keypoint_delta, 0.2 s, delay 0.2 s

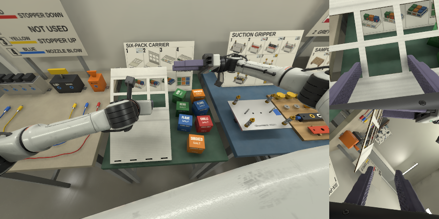R 49 297 474, -100 0 -6, 4 -74 -67, 45. L -116 415 359, -4 68 73, 100 0 6, 97. Base. Head -15 52. Camera 578, 0 79 62, 100 0 0

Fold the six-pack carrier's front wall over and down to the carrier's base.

R499500500 L502488472488480516508479517 B500500500
